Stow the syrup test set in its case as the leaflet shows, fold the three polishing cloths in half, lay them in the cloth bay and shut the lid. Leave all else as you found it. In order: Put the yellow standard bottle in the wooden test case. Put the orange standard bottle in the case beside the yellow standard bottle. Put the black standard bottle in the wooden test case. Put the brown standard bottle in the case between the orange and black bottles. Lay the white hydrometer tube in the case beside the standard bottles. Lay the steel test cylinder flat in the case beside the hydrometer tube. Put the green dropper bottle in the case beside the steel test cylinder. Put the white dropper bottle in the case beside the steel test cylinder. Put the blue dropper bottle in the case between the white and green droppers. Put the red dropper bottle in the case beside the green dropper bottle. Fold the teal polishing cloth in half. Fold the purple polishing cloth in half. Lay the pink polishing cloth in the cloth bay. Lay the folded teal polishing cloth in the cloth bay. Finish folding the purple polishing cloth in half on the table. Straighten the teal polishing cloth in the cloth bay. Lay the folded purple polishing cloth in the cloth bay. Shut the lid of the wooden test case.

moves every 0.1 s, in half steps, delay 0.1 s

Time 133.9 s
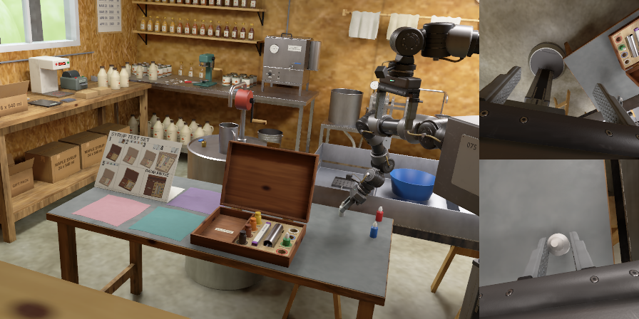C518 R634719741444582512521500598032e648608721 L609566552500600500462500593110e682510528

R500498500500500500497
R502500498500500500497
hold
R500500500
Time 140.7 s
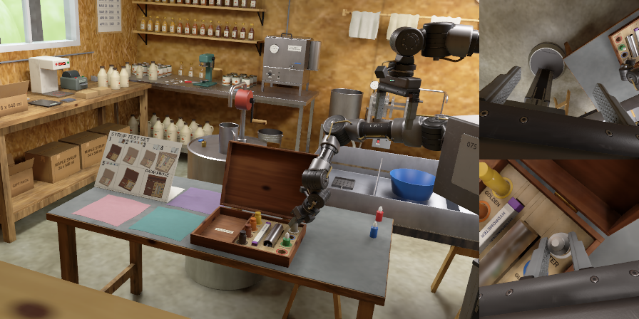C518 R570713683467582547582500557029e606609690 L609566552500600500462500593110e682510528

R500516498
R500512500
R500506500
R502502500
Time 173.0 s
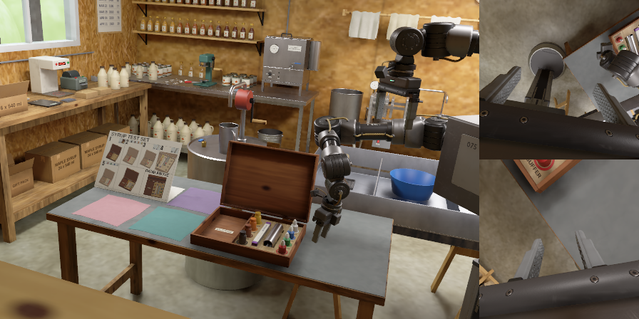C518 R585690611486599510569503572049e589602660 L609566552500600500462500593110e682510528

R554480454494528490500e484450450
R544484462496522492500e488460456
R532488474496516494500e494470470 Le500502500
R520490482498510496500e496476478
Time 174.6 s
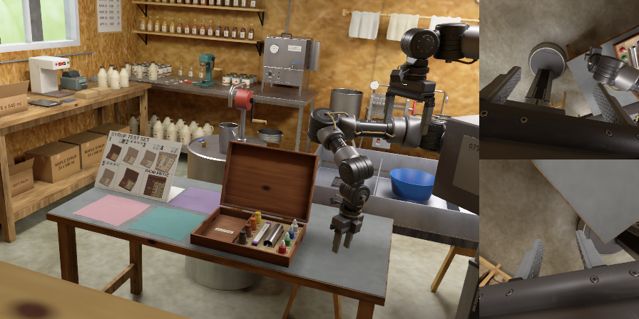C518 R596684583494600507577500564049e578590628 L613566538501600500450500587110e689510524

L502500498 B500500571
B500500576
R502500499 B500500580
B500500582
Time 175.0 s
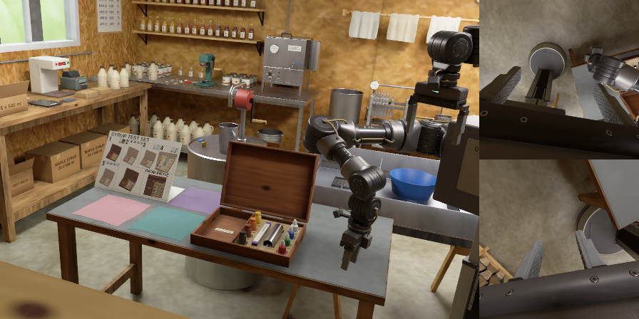C518 R597684562493600506564500577049e571590598 L622566520501600500436500577110e701510518

L503498499 B500500583
B500500584
B500500584
B500500581
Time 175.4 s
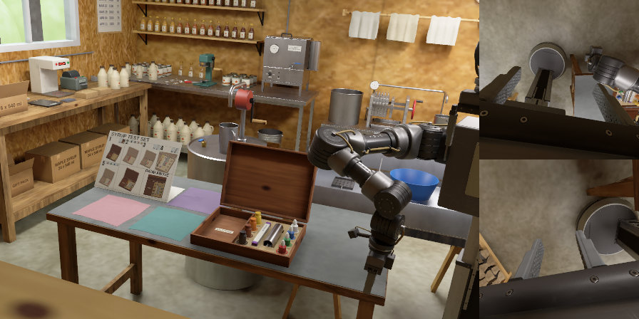C518 R607685529492600504541500591049e571590561 L642566495501600500418500557110e717510516

B500500577
B500500571
B500500566
B500500559
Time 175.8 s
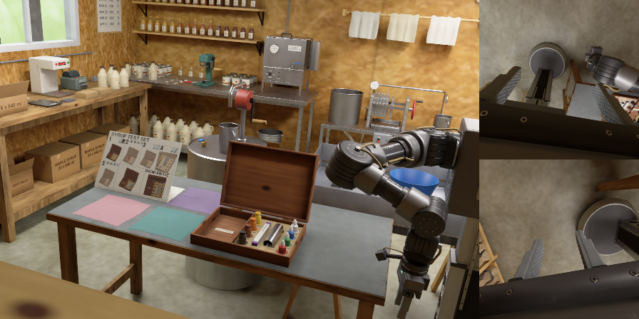C518 R621685505491600502519500598049e579590528 L663566480500600500407500537110e731510517

B500500552
R498500501 L498500501 B500500544
L498500501 B500500534
B500500525
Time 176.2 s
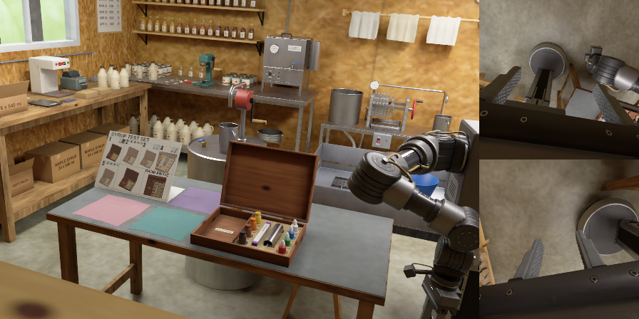C518 R634685490491600500504500600049e588590506 L680566472500600500402500522110e741510519

R497500502 L497500502 B500500514
L497500502
B503500497
B508500492
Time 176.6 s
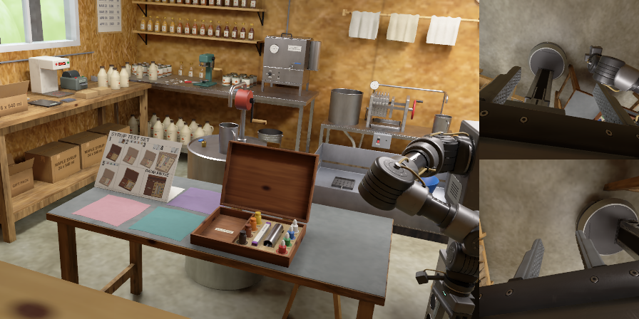C518 R638685486491600500499500600049e592590500 L685566470500600500401500517110e743510520

R500500500 L499500498 B513500487
B518500482
B523499478
B527499473
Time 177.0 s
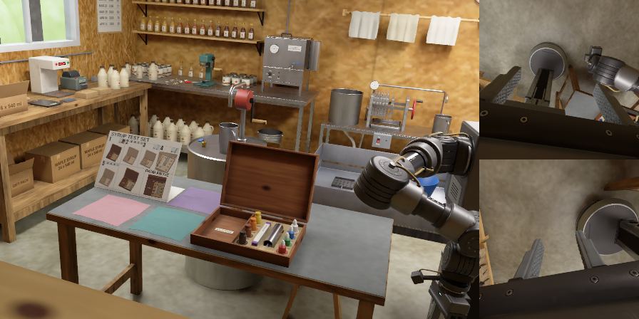C518 R635684485491600500501500600049e588590500 L681566468500600500402500519110e740510515

R497500499 L496500501 B531499469
B536499466
B540499461
B545498456
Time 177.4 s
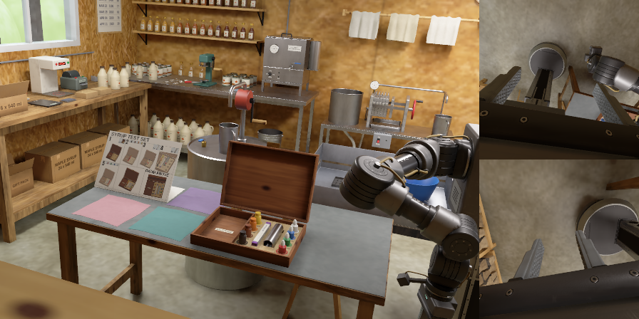C518 R623684480491600501511500599049e579590499 L667566459500600500404500529110e732510501

R499502498 B549498452
B553497448
B556497445
B559497442
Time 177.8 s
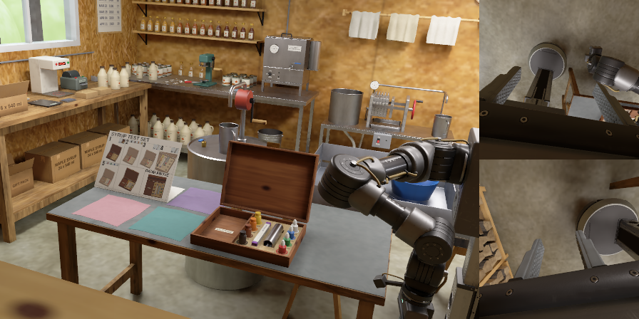C518 R609684475491600502523500597049e565590500 L650566449500600500408500540110e716510480

R499500502 B563496440
B566496436
B568496434
B571495432
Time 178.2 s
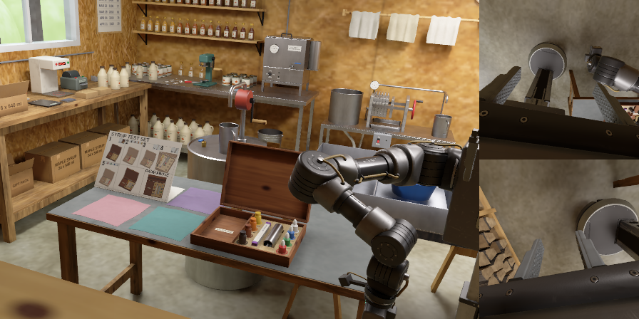C518 R583684472492600504542500591049e547590504 L618566438500600500418500557110e692510458

B573495429
R498500504 B575495428
B575495428
B576494425
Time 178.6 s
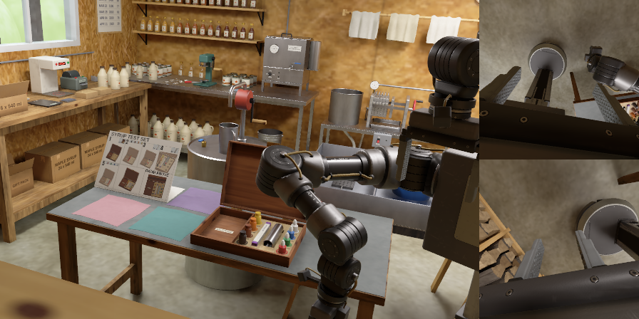C518 R556684473493600505559500581049e527590512 L583566432500600500431500573110e660510437

L499500504 B576494425
B577494426
B579494426
B578494426
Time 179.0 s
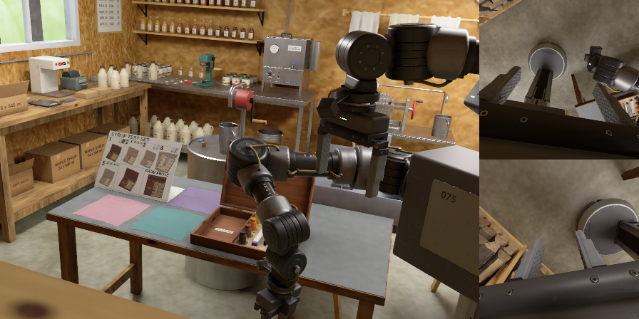C518 R528684481494600507576500565049e508590526 L545566435500600500449500586110e621510422

R500500500500502500500 B578494425
B576494427
B576494427
B573494429
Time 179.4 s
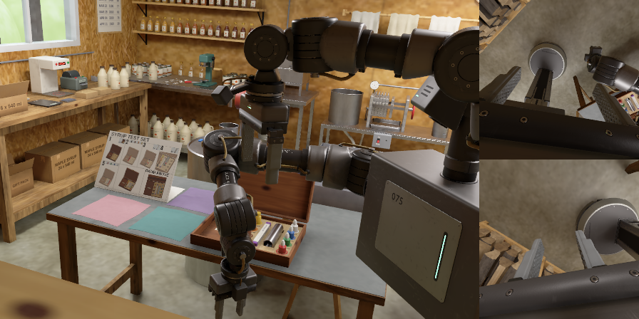C518 R501684495496600508589500546049e492590542 L508566446500600500470500595110e579510417

B573494430
B570495434
B568495437
B566496440
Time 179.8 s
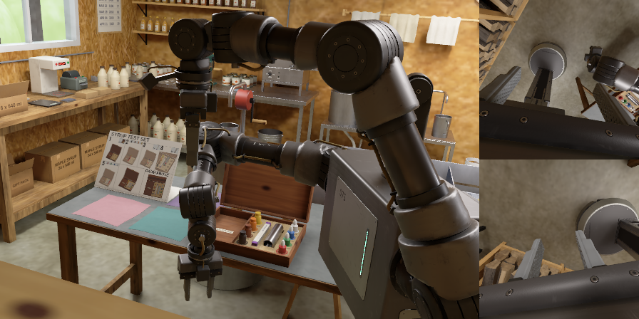C518 R481684514498600509597500526049e482590562 L477566465500600500491500600110e540510421

B563496443
B560496445
B556497447
B553497453
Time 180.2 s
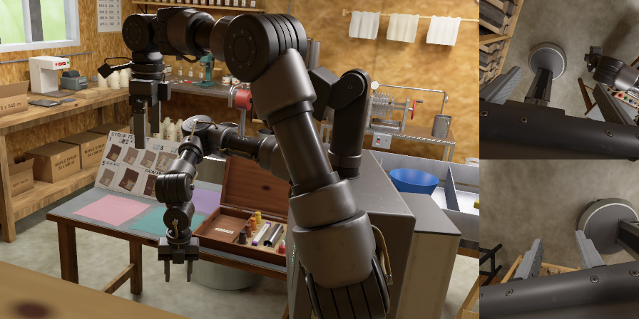C518 R466684533499600509600500508049e476590580 L453566485500600500509500600110e507510430

B549498457
L502498496 B546498459
R499500498 B541498464
B537499468
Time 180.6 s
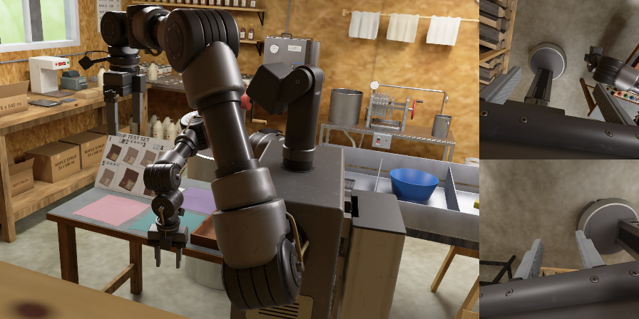C518 R457685550501600509600500493049e474590595 L437566505500600499523500597110e483510442

B533499473
B528499477
R503498497500498500500 B523500481
B518500486
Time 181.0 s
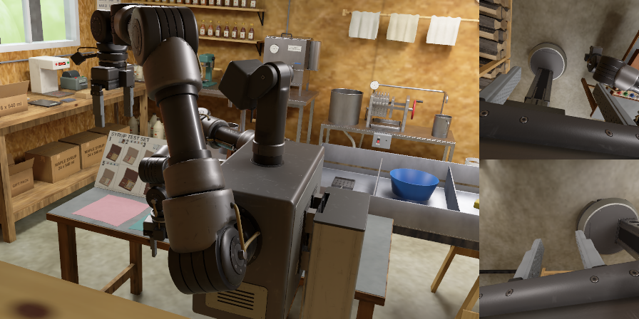C518 R452685562502600509599500484049e473590605 L428566519500600499533500594110e468510452

R500498497 B513500489
L503498494 B509500491
B505500496
B504500497
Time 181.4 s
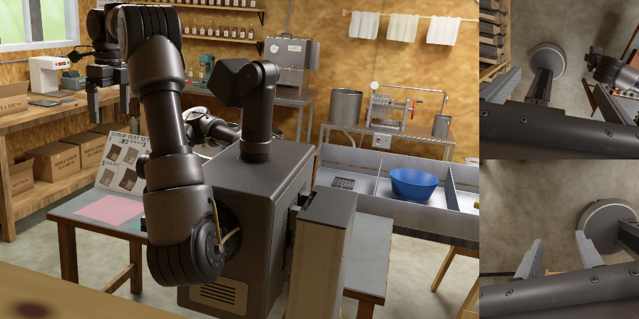C518 R449685566502600508598500481049e472590609 L424566524500600499536500593110e461510456

B509500497
B517500498
B525500501
B533500503
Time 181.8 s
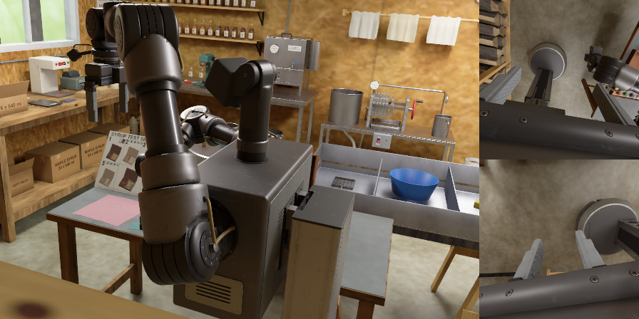C518 R447684568501600509598500480049e470590611 L423566525500600500537500593110e458510458

B541500504
B548501504
B554501503
B559501502
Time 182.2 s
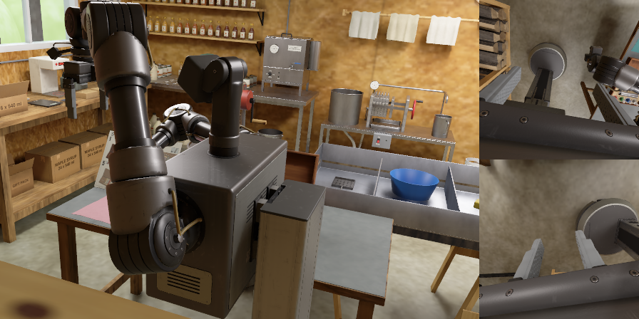C518 R431684574502600509598500480049e454590617 L406566532500600500537500593110e443510464

B563501500
B567501500
B571500499
B573500499
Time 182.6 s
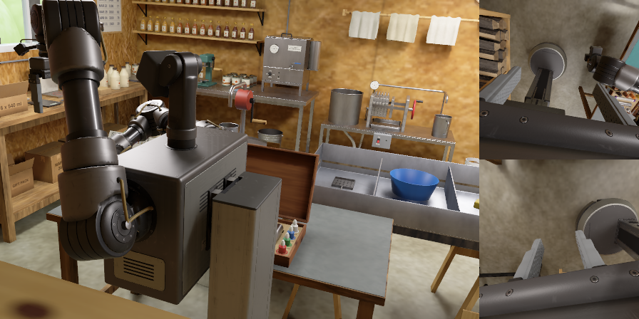C518 R407684583502600509598500481049e430590626 L382566541500600500536500593110e418510473

B573501500
B575501501
B574500499
B572500497
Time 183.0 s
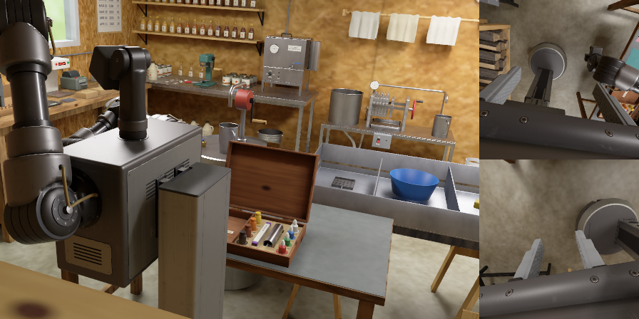C518 R378684594502600509598500481049e400590637 L353566552500600500536500593110e389510484

B570500499
B566500500
B562500499
B558500500
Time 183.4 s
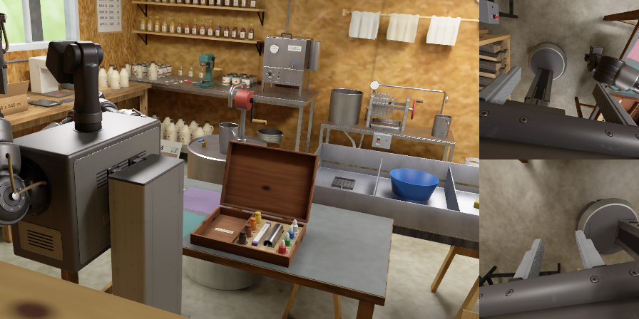C518 R350685606502600508598500481049e374590648 L325566564500600499537500593110e362510495

B551500500
B545500500
B538500500
B532500500
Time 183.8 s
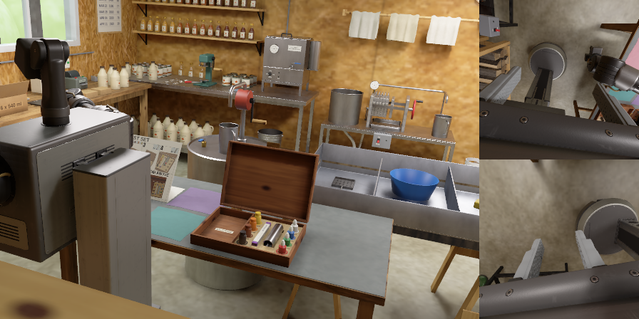C518 R330685614502600508598500481049e353590656 L304566572501600499537500593110e341510503

B523500500
B515500500
B507500499
B503500497
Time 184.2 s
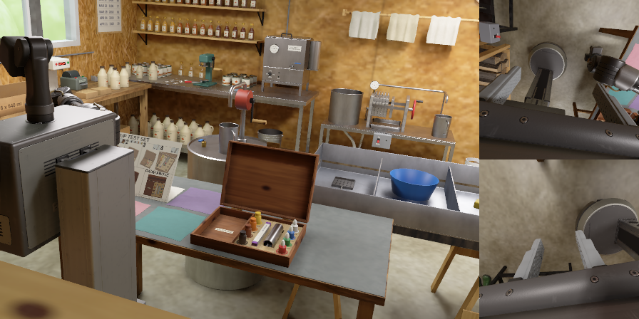C518 R320685617502600508598500481049e343590660 L294566575500600499537500593110e332510507

B502500491
B504500483
B507500475
R499502504 B509500469
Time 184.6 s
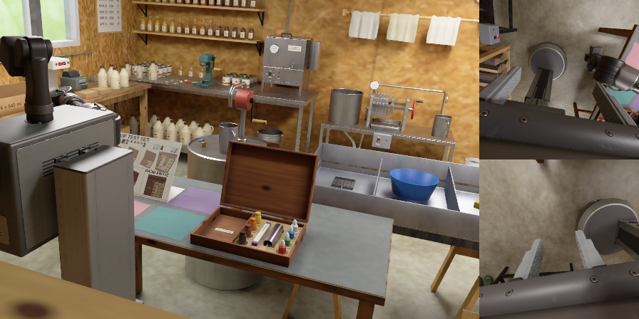C518 R321684619502600509598500478049e345590661 L296566577500600500539500592110e330510509

L497502506 B511500463
R501500501 B512500456
B514500449
B516499444
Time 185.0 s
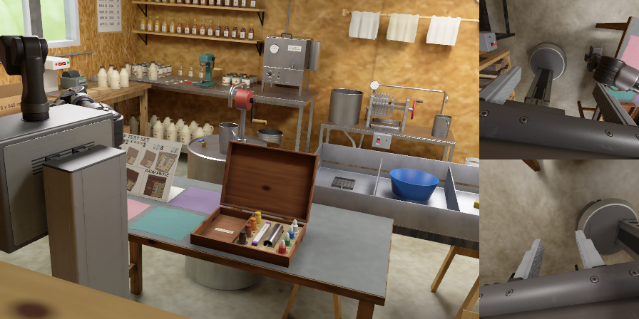C518 R328685628503600508595500468049e357590668 L298566590500600500548500588110e326510518

B518499438
B519499434
R501502503500502500500 B520499430
R502500501 L502500501 B521499424
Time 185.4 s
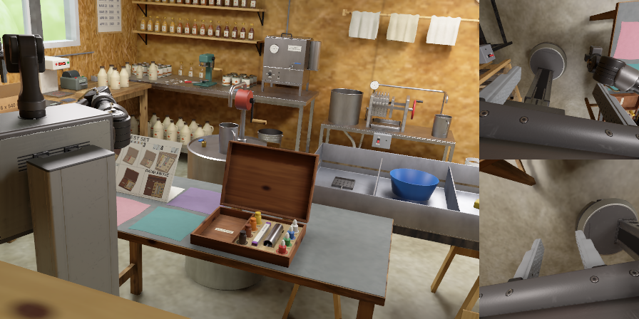C518 R342684641504600508588500452049e377590675 L306566608500600500563500578110e320510533

B522498421
B524498417
B525498416
B524498415
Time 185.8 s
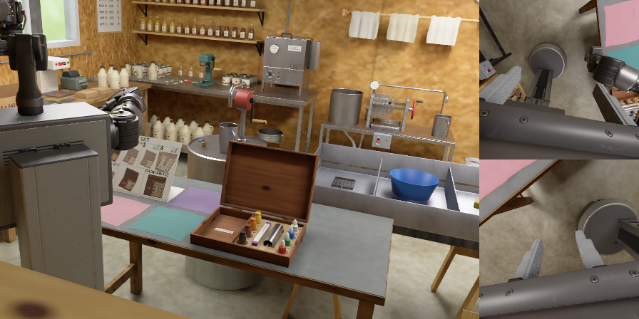C518 R364684654506600507574500433049e405590679 L321566630500600500579500561110e317510554

B525498412
B525498412
B525498412
R502500498 B525498413
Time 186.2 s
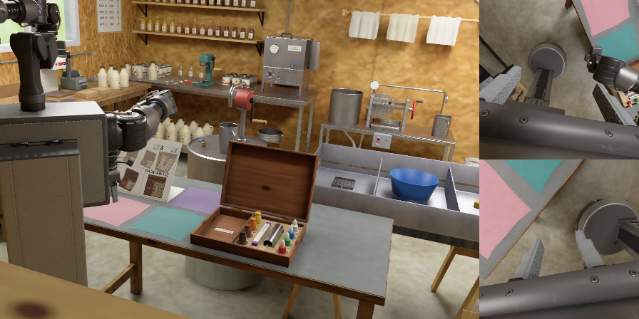C518 R389684662507600505555500416049e436590676 L341566650500600499592500540110e319510577

B524498416
B524498417
B523498420
B522498424
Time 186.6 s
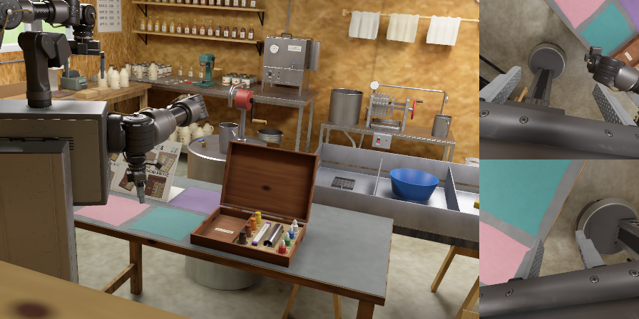C518 R417685663508600503532500405049e465590665 L368566664500600499599500516110e327510598

B521498426
B520498431
B519498436
B517499441
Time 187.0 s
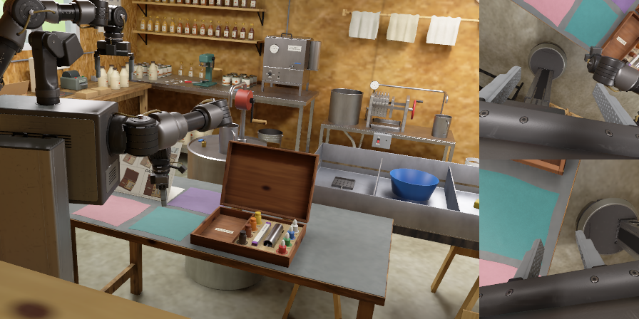C518 R440685659509600501511500401049e487590650 L392566670500600500600500494110e339510615

B515499446
R497498499 B513499452
B512499458
R498498501 L496498498 B510499464
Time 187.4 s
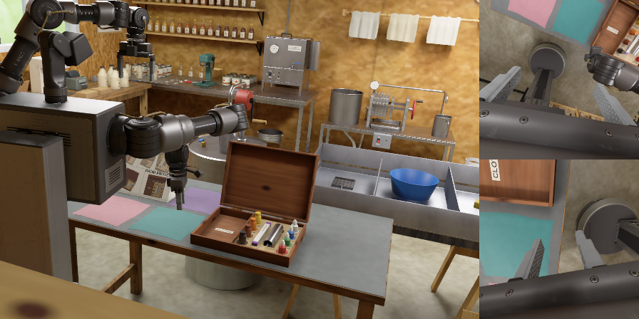C518 R456685653509600500495500400049e501590636 L410566672499600500598500478110e349510625

R498500501 B508499471
B506499480
B504499487
R496498501500498500500 L496500501 B502499493
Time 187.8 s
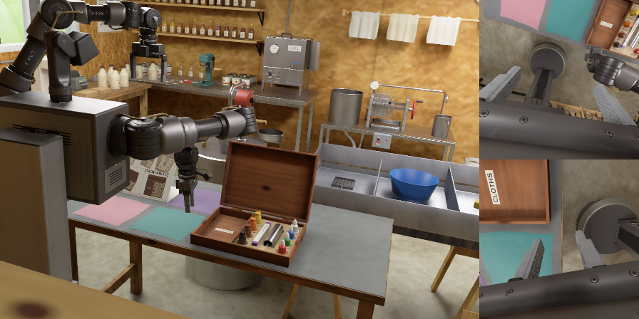C518 R464685648509600499486500401049e508590628 L420566671499600500595501469110e355510630

hold
hold
R500500500
hold
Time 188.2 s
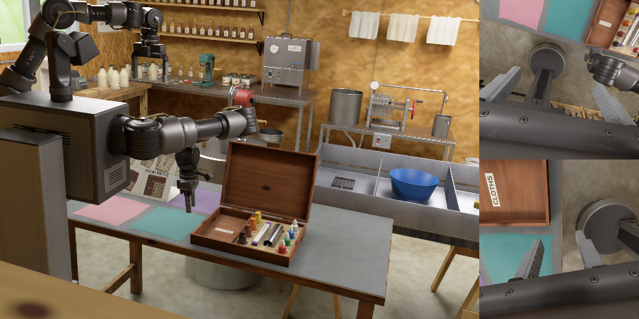C518 R464684648509600499486500401049e508590627 L421566671500600500595500468110e356510631

hold
B500500500 E505497
E525486
E552472
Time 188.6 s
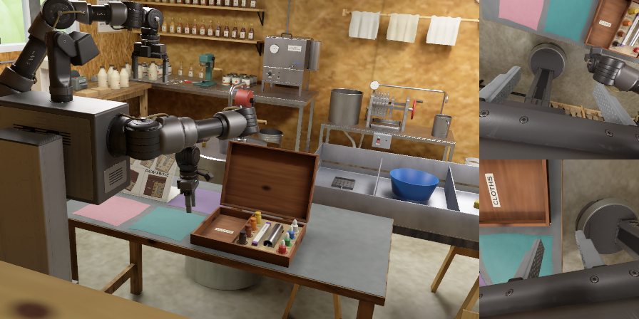C518 R465685648509600499486500401049e508590627 L421566671500600500595500468110e356510631

E572462
E570463
E548474
hold
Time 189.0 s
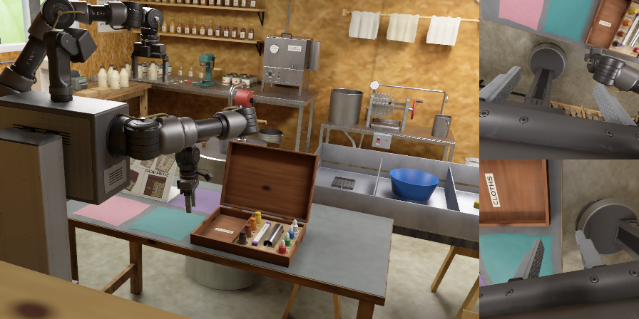C518 R465685648509600499486500401049e508590627 L421566671500600500595500468110e356510631

hold
hold
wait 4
L500502500500498500500
L503506503499494498500
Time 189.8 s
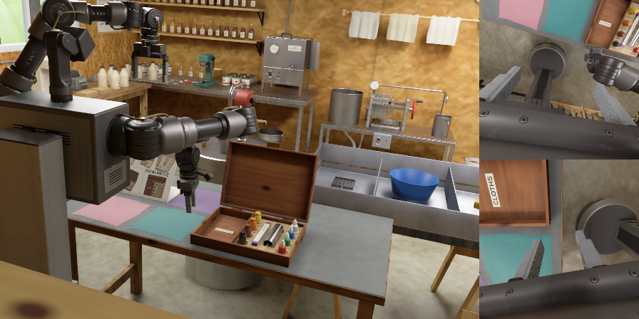C518 R465685648509600499486500401049e508590627 L421566671500600500595500468110e356510631

L506514504497488497500
L508520510496482495500
L511528511494476496500
L514534514494468496500
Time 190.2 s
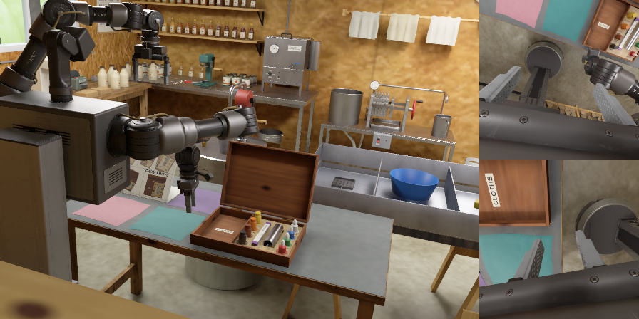C518 R465684648509600499486500401049e508590627 L422569672501600498597498476110e355511633

L517542515491462495500
L520548518491456493500
L520554518489450494500
L521562520487442494500e496524551
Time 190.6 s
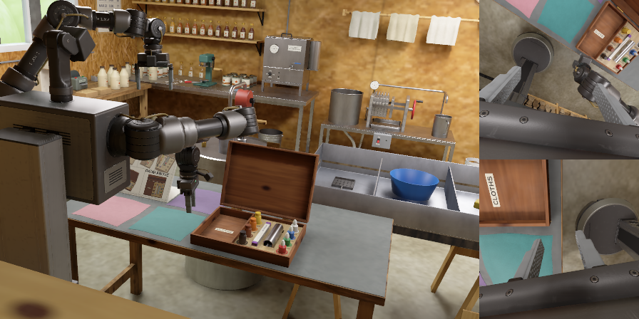C518 R465685648509600499486500401049e508590627 L426577675506600494600494501110e356514641

L521568520485436495500
L521572520485432495500
L520576518481428497500
L518580519480424497500
